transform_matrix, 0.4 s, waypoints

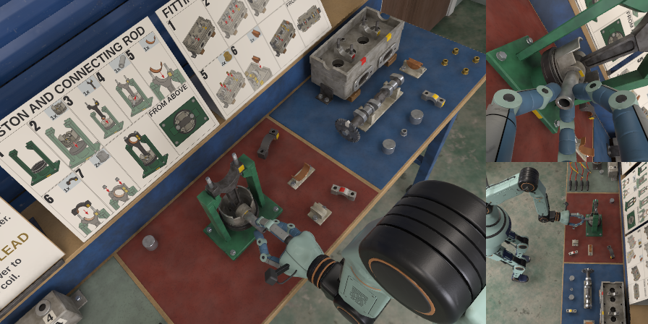R 571 -2 86, 98 3 -21, 13 -86 49, 13, tips 0 -16 145, 13 8 145, -11 6 145. Base. Camera 269 166 863, 49 -27 -83, -69 -71 -17
matrix: 0.169 0.130 0.977 0.571 0.510 -0.860 0.027 -0.002 0.844 0.494 -0.211 0.086; gripper: 0.013; thumb: 0.000 -0.016 0.145; index: 0.013 0.008 0.145; middle: -0.011 0.006 0.145
base: 0.000 0.000 0.000

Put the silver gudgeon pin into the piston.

matrix: 0.168 0.130 0.977 0.589 0.510 -0.860 0.027 -0.001 0.844 0.494 -0.211 0.086; gripper: 0.014; thumb: 0.000 0.007 0.132; index: -0.015 -0.008 0.123; middle: 0.017 -0.010 0.122
